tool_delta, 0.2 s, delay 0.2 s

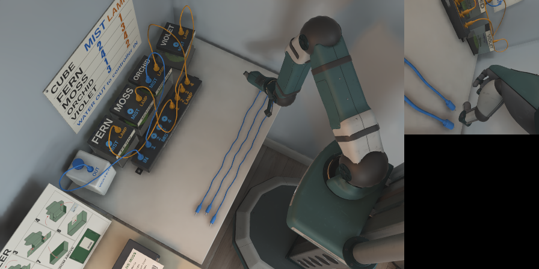R 242 1305 738, 22 87 45, -80 -11 60, 28, tips 16 17 108, 16 75 108, 6 44 74. Base. Camera 1361, 1 93 37, 100 -2 0

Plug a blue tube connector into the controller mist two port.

R501489507504501498491t501506498i501492500m500500500 B500500500
